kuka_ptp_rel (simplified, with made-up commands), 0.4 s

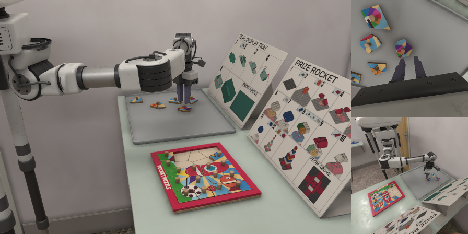R joints 26 94 -88 97 94 -92 36, 728 199 59, -1 0 -100, 57 -82 0, 24. Torso joints 544. Base. Camera 472 -994 526, 17 90 -41, 98 -19 -2

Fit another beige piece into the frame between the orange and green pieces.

PTP_REL {A1 -3.35, A2 0.13, A3 -0.45, A4 -3.50, A5 -0.14, A6 0.11, A7 3.00}
SET_torso({t1 -2.9})
